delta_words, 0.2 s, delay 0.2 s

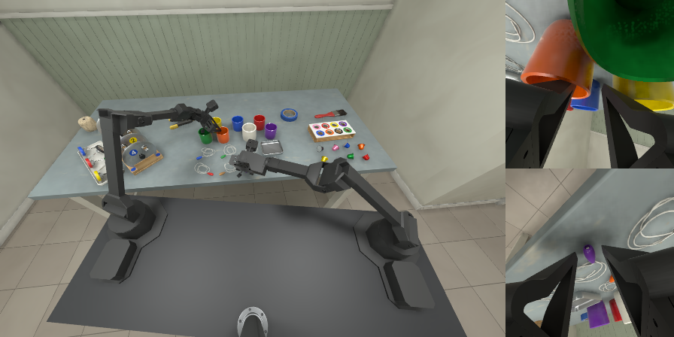R -29 678 498, 2 92 40, -95 -11 29, 32. L -193 631 757, 54 76 36, -52 -3 85, 31. Camera 698, 0 80 60, 100 0 0

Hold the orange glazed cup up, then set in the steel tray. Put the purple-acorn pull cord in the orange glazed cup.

R down 4 away 1 close 12 L right 5 down 4 away 2 tipaway 0 close 11
